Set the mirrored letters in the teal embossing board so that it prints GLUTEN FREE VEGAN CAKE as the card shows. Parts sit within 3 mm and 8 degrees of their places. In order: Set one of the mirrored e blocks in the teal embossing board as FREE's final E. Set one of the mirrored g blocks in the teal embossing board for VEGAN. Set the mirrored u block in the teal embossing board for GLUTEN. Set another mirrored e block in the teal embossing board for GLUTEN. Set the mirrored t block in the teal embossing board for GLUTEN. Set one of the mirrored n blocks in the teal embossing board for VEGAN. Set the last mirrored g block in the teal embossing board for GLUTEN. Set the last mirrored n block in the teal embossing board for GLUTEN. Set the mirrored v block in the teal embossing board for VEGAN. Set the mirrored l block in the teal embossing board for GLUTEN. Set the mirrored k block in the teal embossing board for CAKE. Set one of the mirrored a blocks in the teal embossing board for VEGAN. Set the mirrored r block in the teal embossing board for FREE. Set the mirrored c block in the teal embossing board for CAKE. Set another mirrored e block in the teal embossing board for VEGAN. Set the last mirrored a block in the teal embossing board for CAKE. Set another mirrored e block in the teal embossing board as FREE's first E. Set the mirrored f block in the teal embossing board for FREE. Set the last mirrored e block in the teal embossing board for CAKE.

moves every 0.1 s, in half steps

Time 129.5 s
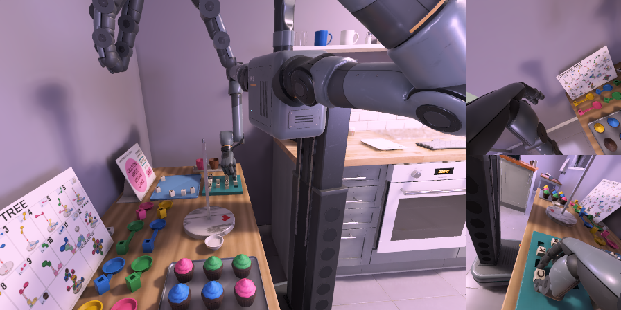C519 R495630546525597501474508404009t517528623i525561625m506545564r486543557e502496575 L484497321500600501597500524096t517513622i529394623m506393625r482393621e574509330

Rt500498500i500502500
R500498500t500497500i500503500
R500496500t500495500i501507500m500499504r500499504
R500492500t500497500m500499507r500498506
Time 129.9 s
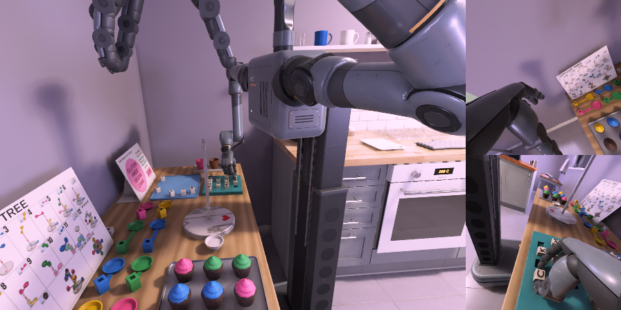C519 R495629546525597501474508404014t517524623i525566625m506544566r487542559e502496575 L484497321500600501597500524096t517513622i529394623m506393625r482393621e574509330

R500486500m500498507r500498507
R500478500m500500506r500499505
R497472497500498500500m500500504r500500504
R490470494499498502500m500501503
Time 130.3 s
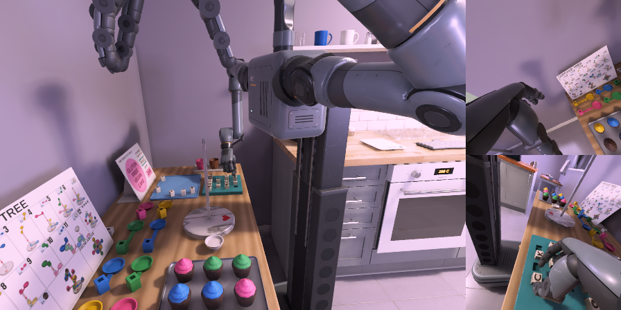C519 R494624546525597501475508404016t517523623i526569625m506543573r487541565e502492575 L484497321500600501597500524096t517513622i529394623m506393625r482393621e574509330

R470478483500494504500r500500502
R449488471499490508500
R423496456500486511500m500500501
R404502444498484514500
